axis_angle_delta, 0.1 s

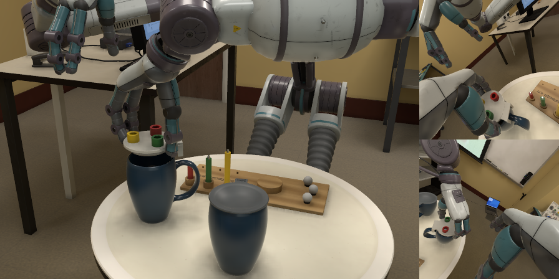R 646 -253 279, 0 0 -100, 100 0 0, 119, tips 21 -13 152, 30 130 154, 6 130 155. L 703 -106 158, 0 1 -100, 27 96 1, 83, tips 22 -7 154, 33 -110 155, 9 -110 154. Camera 1345 269 474, -85 -35 -40, -38 93 1

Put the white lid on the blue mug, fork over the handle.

right position: 0.0 0.0 0.0
left position: 0.1 0.2 -0.3; gripper: 6.8; thumb: 0.1 -1.2 0.0; index: 0.0 0.6 0.0; middle: 0.0 0.6 -0.1
